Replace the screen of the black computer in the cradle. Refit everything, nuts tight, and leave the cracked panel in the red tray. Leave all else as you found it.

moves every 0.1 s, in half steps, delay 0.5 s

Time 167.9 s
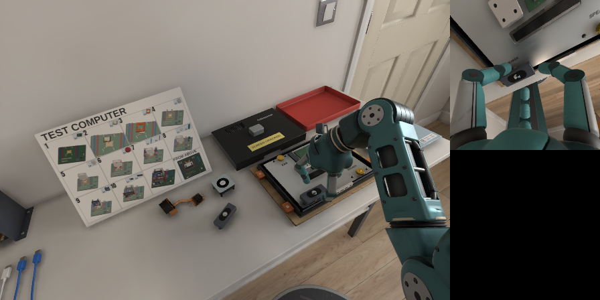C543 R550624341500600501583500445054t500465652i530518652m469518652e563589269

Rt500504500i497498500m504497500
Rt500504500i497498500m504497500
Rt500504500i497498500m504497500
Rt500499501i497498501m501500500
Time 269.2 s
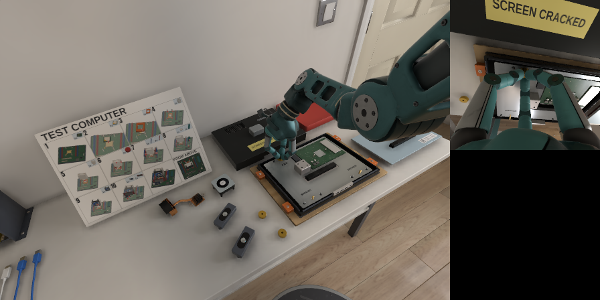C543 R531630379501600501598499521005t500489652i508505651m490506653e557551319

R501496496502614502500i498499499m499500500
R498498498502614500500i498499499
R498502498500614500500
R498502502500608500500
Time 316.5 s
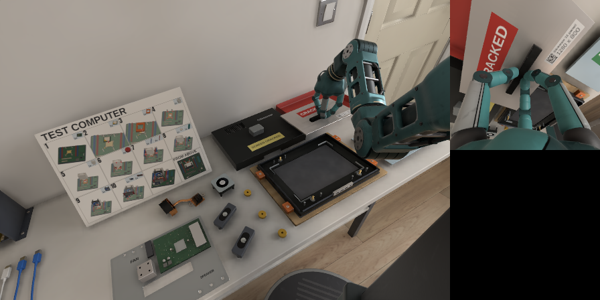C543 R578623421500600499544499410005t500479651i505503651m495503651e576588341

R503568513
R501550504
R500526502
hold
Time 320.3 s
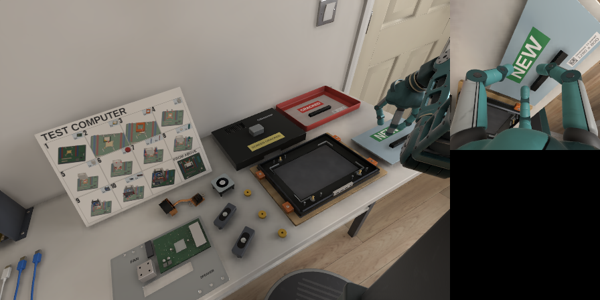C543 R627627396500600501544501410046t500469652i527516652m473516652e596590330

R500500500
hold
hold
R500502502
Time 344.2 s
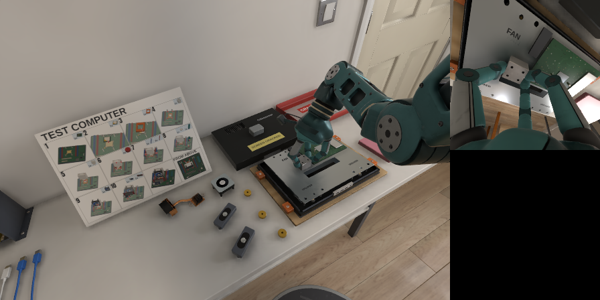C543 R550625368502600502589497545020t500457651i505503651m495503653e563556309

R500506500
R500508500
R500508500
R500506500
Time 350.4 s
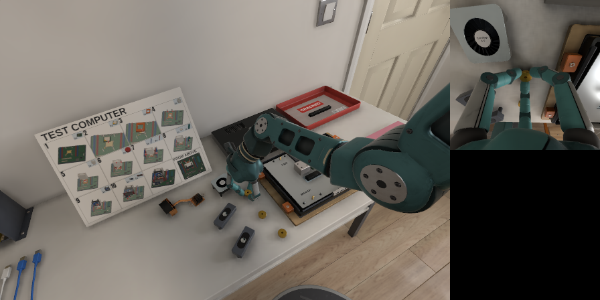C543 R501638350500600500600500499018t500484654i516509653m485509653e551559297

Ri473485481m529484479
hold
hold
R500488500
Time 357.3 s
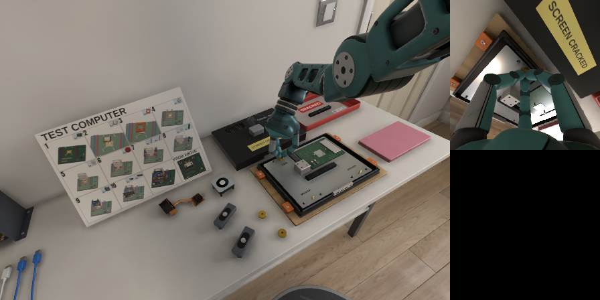C543 R531629379500600499572500570000t500491650i507504650m493504651e554541333

R500516500500532500500
R500516498500566500500t500499501m499501501
R500516498500590498500i502501501
R500516498500600498500i502501502
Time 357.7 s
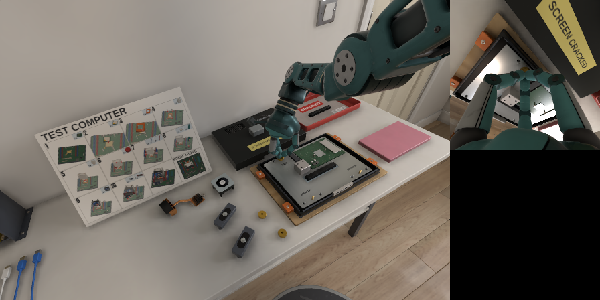C543 R531629379500600500572500569003t500490652i508505651m492505651e553541334

R500516498500606500500t500498502m498501502
R500516498500608500500i503502502
R500516498500608500500
R500516498500608500500t500497502
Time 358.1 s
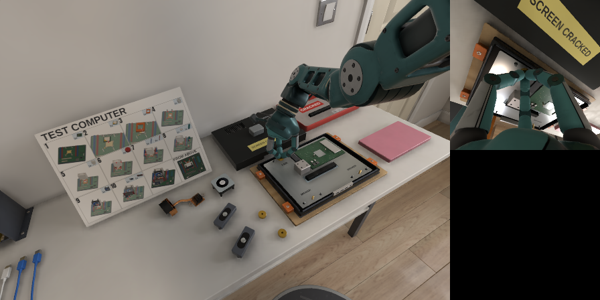C543 R531630379500600500590500544003t500490651i508505651m492505651e555543331

R498516498500602500500
R498516498500594498500i504502502m497502502
R498514498500582500500t500496502
R498504500500552500500
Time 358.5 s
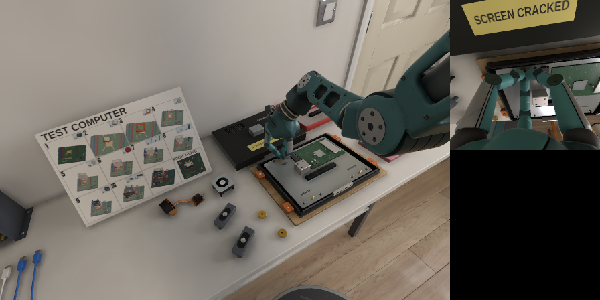C543 R531629379500600500598500481003t500490652i508505652m492505652e557554314

R498496500500516500500t500495502i504502502
R498494500498470500500t500497501
R500496498500434500500t500501499
R502496498500410500500i499499499m501500499
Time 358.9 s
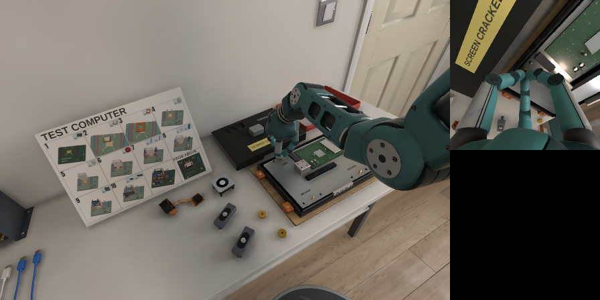C543 R531629379500600500554500416002t500491652i508505652m492505652e557558303

R502498498500400500500t500502499i498499499
R499498504502394500500i498499499m502499499
R499500504502394502500
R499500504500394502500
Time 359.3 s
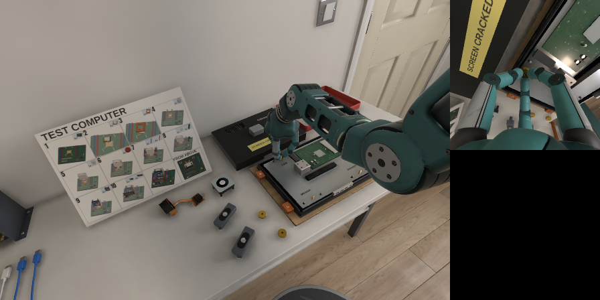C543 R531629379500600499549499413010t500487654i511507654m489506654e556559301

R500500502500394500500
R502500500500394500500
R500500500500394500500
R500506502498420500500
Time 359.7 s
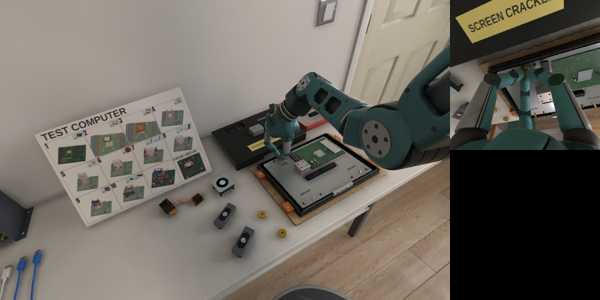C543 R531629379500600500596500473006t500489653i510506653m490506653e558556309

R498516500498462500500
R500518498500512500500
R500516498500554500500
R498516498500582500500
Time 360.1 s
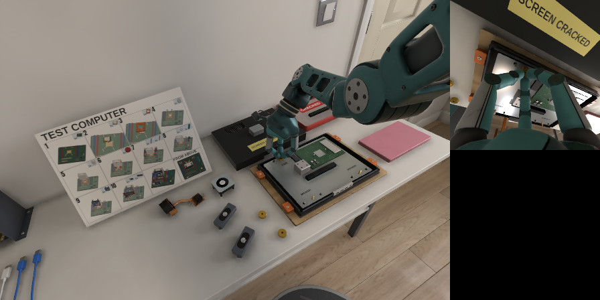C543 R531629379500600500588500548006t500489653i510506653m491505653e556548325

R498516498500596500500t500501500m498501502
R498516500500604500500
R498516500500608500500
R498516498502610500500
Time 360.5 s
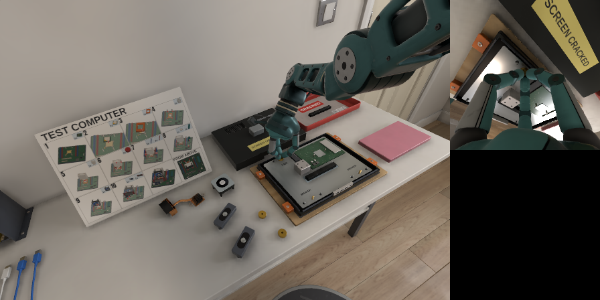C543 R531630379500600500579500562005t500489653i510506653m492505651e553540334

R498516498502610500500
R498516500502608500500m498501503
R498514500502600500500
R498514500502590500500
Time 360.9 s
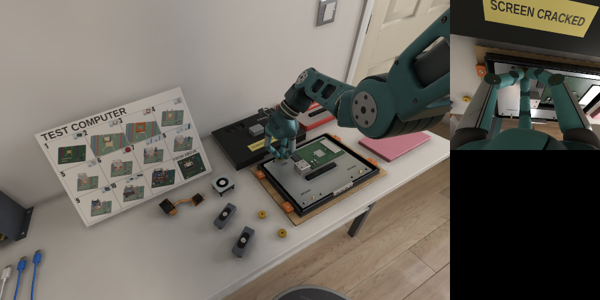C543 R531630379501600499600499499005t500489653i510506653m491505651e557551320

R498514502502566502500m497502503
hold
R498514502502510500500t500501499
Rm496502503
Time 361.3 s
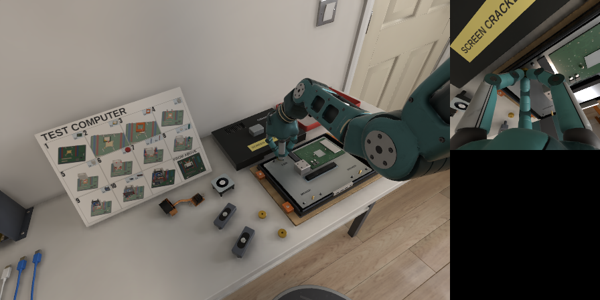C543 R531630379501600499577499437005t500489653i510506653m491505651e557557306

hold
Rm495503504
R500508502
R500496502
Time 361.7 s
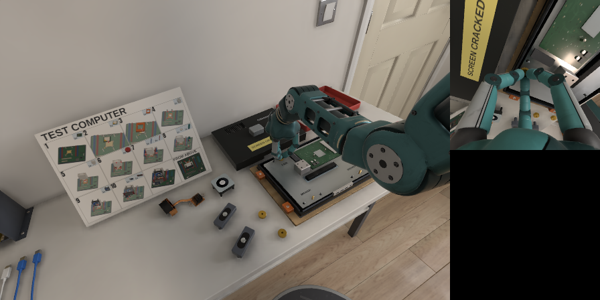C543 R531630379500600500541500409005t500489653i510506653m492505652e556558302

R500494502500480500500t500500501
R498496500500446500500
R498498498500418502500t500499500
R500498498500404502500m500500499
R502498500502396500500m503499498
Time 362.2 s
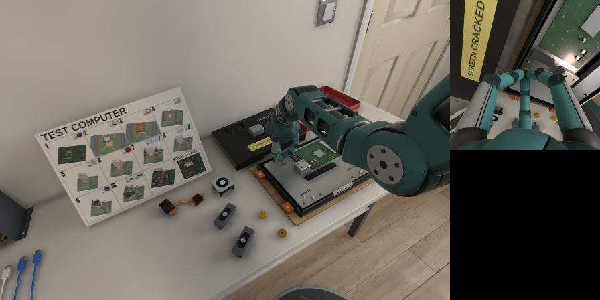C543 R531629379500600500541500409005t500490652i510506653m492505652e556559301

R502500502502394500500m503498497
R499500504500394502500
R499500504500394502500
R500500502500394500500
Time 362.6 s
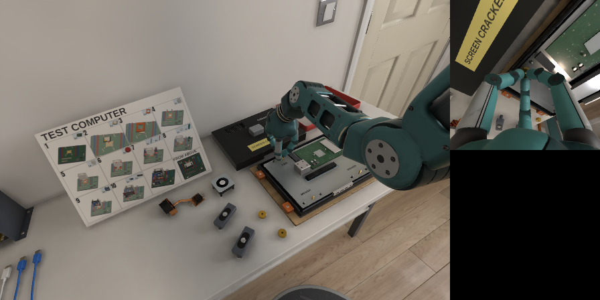C543 R531629379500600499569499427008t500489653i510506653m487507655e557558303

R502500500500394500500
R500502500500408500500
R498512500498446500500
R498520500498490500500
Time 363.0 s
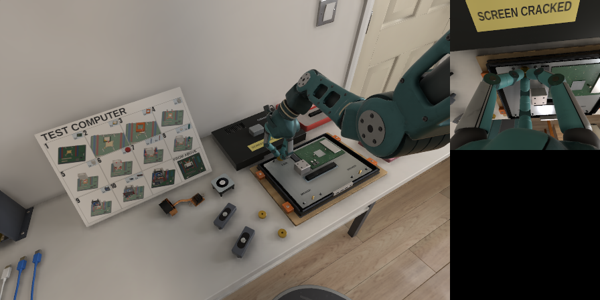C543 R531629379500600500600500494006t500489652i510506653m490505653e557553315

R500516498500538500500
R503516497500572500500m500500501
R501516494500592500500
R501516494498602500500i502501502m499500502
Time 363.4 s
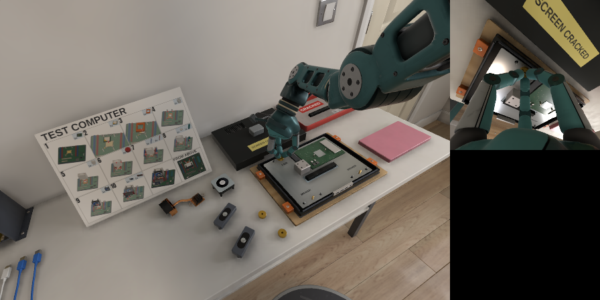C543 R531629379500600501578500563006t500489652i510506653m491505652e554543331

R499516494500608500500
R499516496500608502500i503502502
R499516496500608502500i503502502m499501502
R497516495500608502500
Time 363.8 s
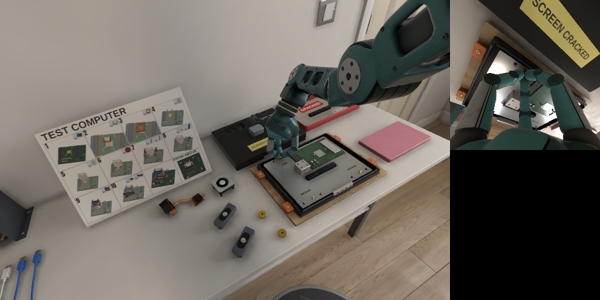C543 R531630380500600501587500549004t500489652i508505651m491505651e555544329

R497516497500604500500i504502502
R497516497500594500500i504502503m498501503
R496512499502578502500
R496502499502546502500i504502503
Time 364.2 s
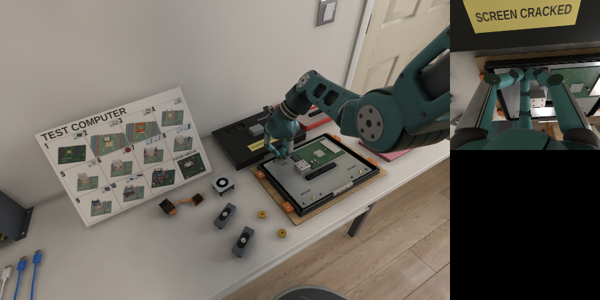C543 R531630380501600500597499477004t500489652i508505652m491505652e557554313

R496494501502508500500
R498494500500462500500i504502502m496502502
R498496498500428502500i500500499
R500498498502410502500i498499498m500500499
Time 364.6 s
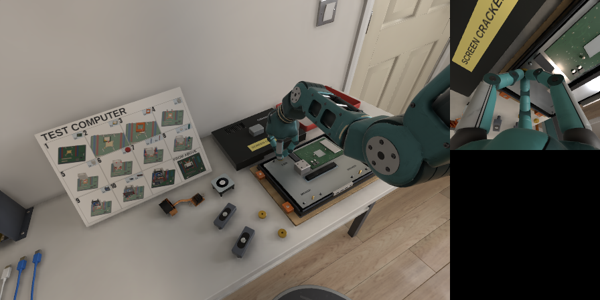C543 R531630379501600499558499419004t500489652i508505652m492505652e556558303

R502498500502400502500m501499498
R501498504502394500500
R499500506502392500500
R499500504500394500500
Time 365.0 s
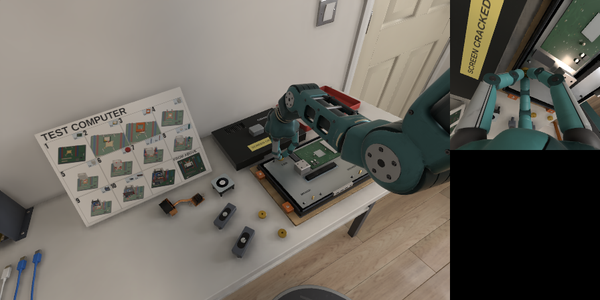C543 R531629379501600499546499411007t500489652i511506654m490506654e556559302

R500500502500394502500
R500498500500394502500
R500500500500398500500
R500508500498428500500
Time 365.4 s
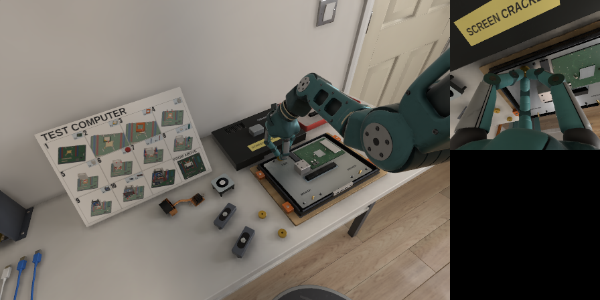C543 R531629379500600500595500468006t500489652i510506653m490506653e558556310

R498520500498472500500
R500520498500520500500
R501516496500558500500
R501516496500582500500m499501501
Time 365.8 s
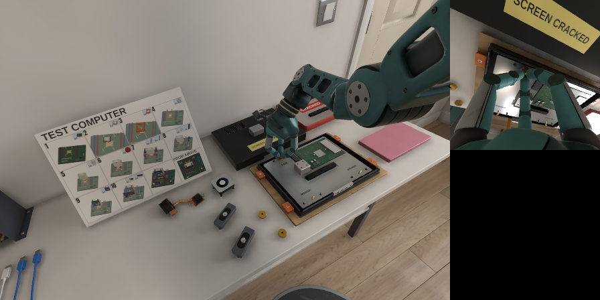C543 R531629379500600500590500543006t500489652i510506653m490506653e556547326

R501516496498596500500t500505498i495497498m505497498
R501516496498604500500t500510495i488493493m512493493
R499516494500608500500t500515492i483490489m518490489
R501514496500610500500t500513493i486492491m515492491
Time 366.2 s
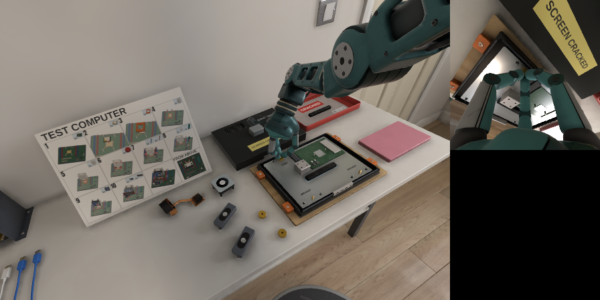C543 R531630380500600500576500564005t500489652i508505651m490506651e554540335

R501512496500610500500t500511494i488493492m513493492
R501512496500606500500t500510495i489494493m511494493
R501512496502598500500t500509495i490494493
R499512496502590502500i490494494m510494494
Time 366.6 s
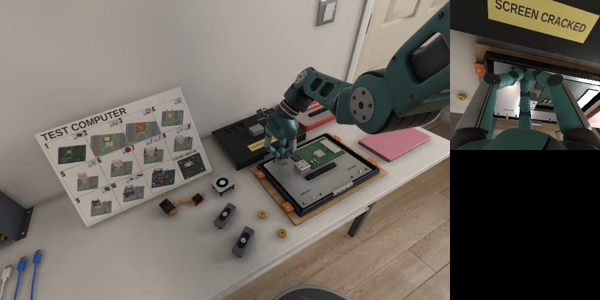C543 R531630380500600500600500506000t500490652i505503650m493504650e557551319

R499512496502564502500
Ri489494493
R498510498500508500500t500496502i504502503m496502503
Rt500499500i501500501m499500501
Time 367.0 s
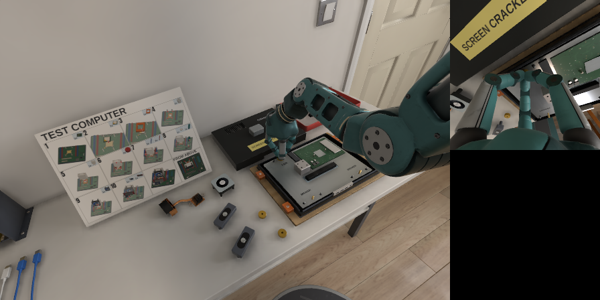C543 R531630380501600499582499442000t500492651i505503650m494504650e557557306

Rt500505497i495497497m505497497
Rt500511494i489494493m511494493
R499502496t500512493i486492491m514492491
R499490496498500502500t500514492i483490488m517490488
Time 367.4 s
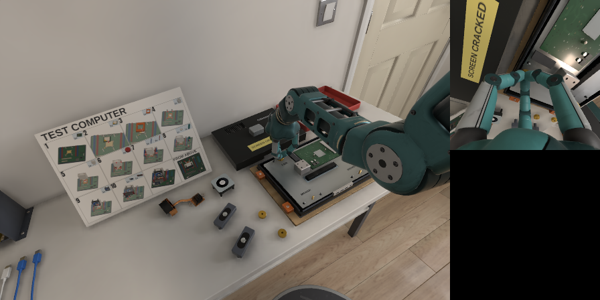C543 R531630380500600501541501409000t500492651i505503650m494504650e556558302

R498488498498476502500i483490488m517490488
R499492496500442500500m516491489
R500496498502426500500t500512493i484491489
R500498500502450502500i485491490m515491490
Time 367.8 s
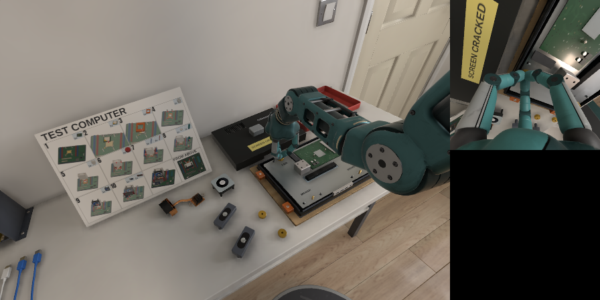C543 R531630380500600501541500409000t500492651i506503649m494504649e556558302

hold
Rt500511494i486492491m514492491
Rt500509495i488493492m512493492
Rt500502499i496498498m503498498
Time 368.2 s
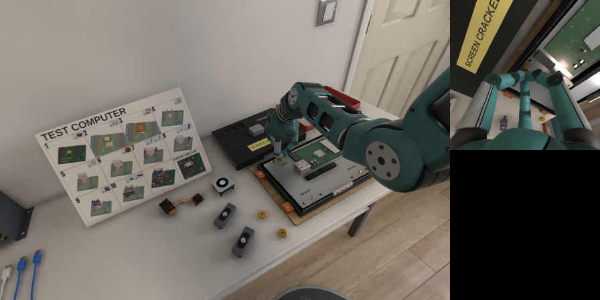C543 R531629379501600500563499422000t500493650i505503649m494504649e557558302

Rt500498501i501501501m499501501
R502498498t500499500
R502498498500482500500
R500500500500446500500t500502499i498499499m502499499
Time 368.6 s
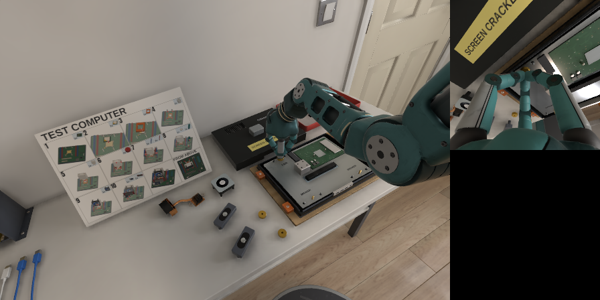C543 R531629379500600500574500433000t500492650i505503650m494504650e557558304

R500500502500414500500t500507497i492495495m508495495
R500500502500400500500t500512494i486492490m514492490
R500500502500396500500t500509495i489493492m511494492
R500500502500394500500t500496502i504503503m496502503
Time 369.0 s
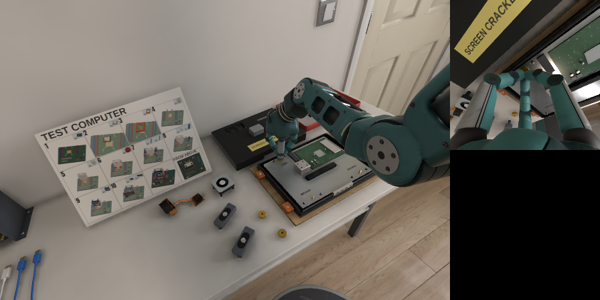C543 R531628379500600500575500433002t500490651i507504651m492505651e557558304

R500498500500394500500i505503503
R500498500500394500500
R500504500500412500500i502501501
R500516500498454500500
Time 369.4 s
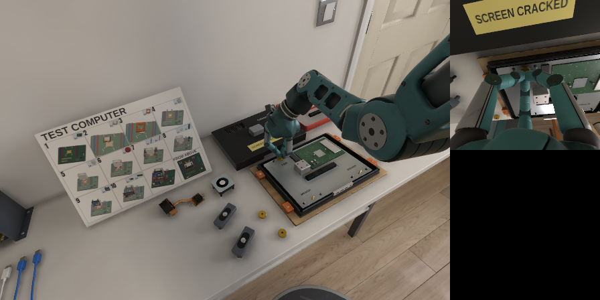C543 R531628379500600500599500488000t500493650i506503650m494504650e558555312

R500522500498502500500
R500516498500548500500m501500499
R501516494500580500500t500501500i501501501m502499499
R501514494500598500500i502501502m503498500
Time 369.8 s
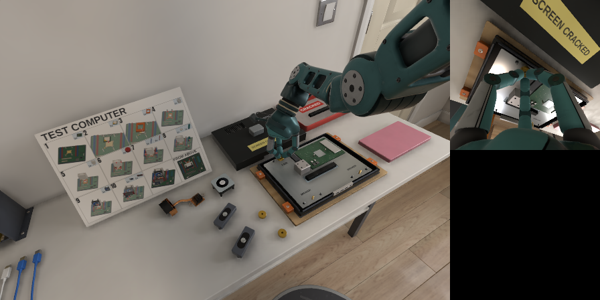C543 R531628379500600501580500560006t500489652i510506653m490506653e555546327

R501514494498606502500
R501514494498608502500m504498499
R499516494500608502500i502501502
R499516496500608500500m504498499
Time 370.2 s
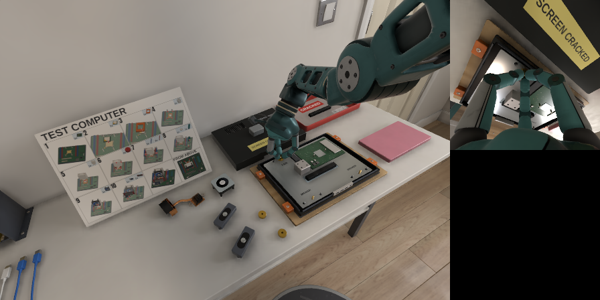C543 R531630380500600501581500558006t500489652i508505651m488507653e554542332

R499516496500608502500m505497499
R499516496500600502500i503502503
R497516495500592502500m505497498
R497508497500570500500m505497498
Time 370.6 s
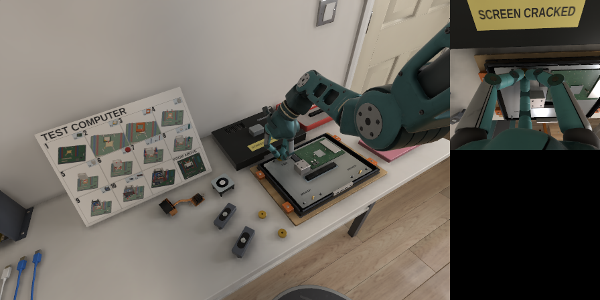C543 R531630379500600500598500481006t500489653i508505651m489506653e557553316

R497496497502536500500
R498490500502492502500m506497497
R500492500500450502500i503502502
R500494500500422502500i500500499m499500500
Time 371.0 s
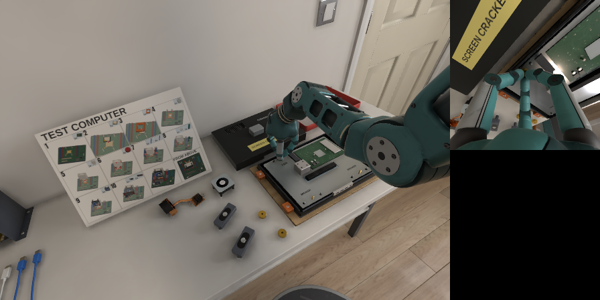C543 R531630379500600500561500421006t500489653i508505652m489506654e557558304

R500498498500406500500i499499498m497502501
R502498502502398500500i498499498
R499500504502392500500
R499500504500394502500
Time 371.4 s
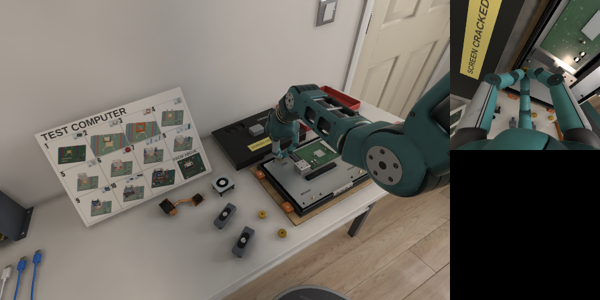C543 R531629379500600500549500413004t500489653i511506654m493504652e556559301

R500500502500394502500
R500498500500394500500
R502500500500394500500
R500502500500404500500
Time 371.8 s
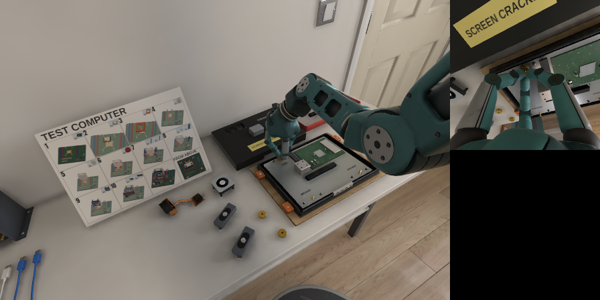C543 R531628379500600500593500464005t500489653i510506653m491505652e558557307

R498514500500440500500
R498524500498486500500
R500518500498536500500
R502516498500572500500
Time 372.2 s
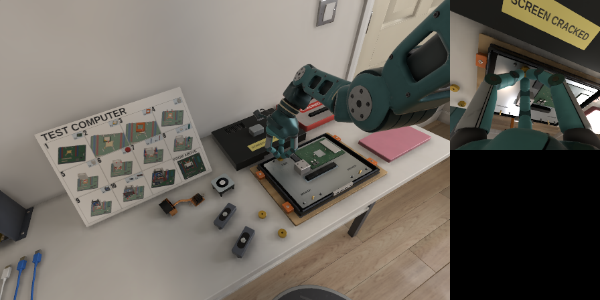C543 R531628379500600501592500539005t500489653i510506652m491505652e557550322

R503516497500592500500
R501516496500602500500i502501502m499501502
R501516496500608500500
R501516496500610502500t500499500i503502502
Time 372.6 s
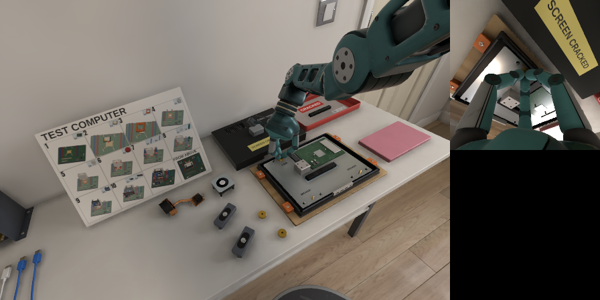C543 R531630379500600500573500568004t500489653i509505651m491505651e553540334

R501516496500610502500i503502502
R499516496500610500500m498501502
R499516496500602500500i504502503m498501503
R499516496500594502500t500501500
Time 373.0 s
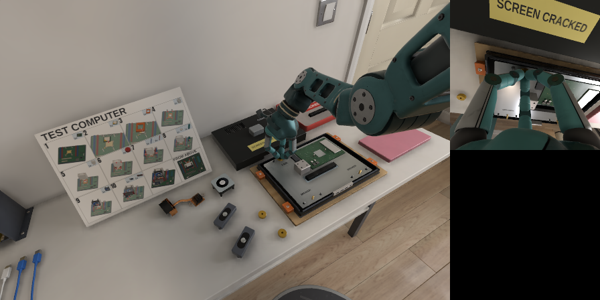C543 R531630379501600501600499506003t500489652i508505651m491505651e557550321

R498516498502578502500
R498516500502546500500i504503503m497502503
R498516500
Ri505503503m496502503
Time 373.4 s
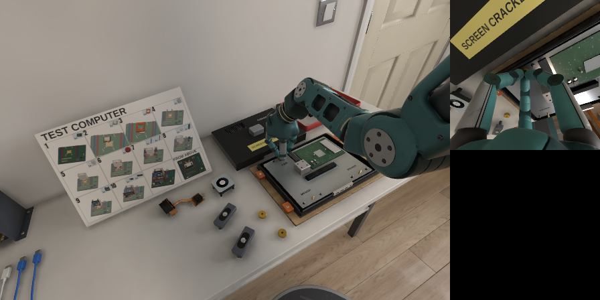C543 R531630379501600500582499442004t500489652i508505651m491505651e557557307

R498516500500502502500
hold
Ri506503503m495503503
R498512500
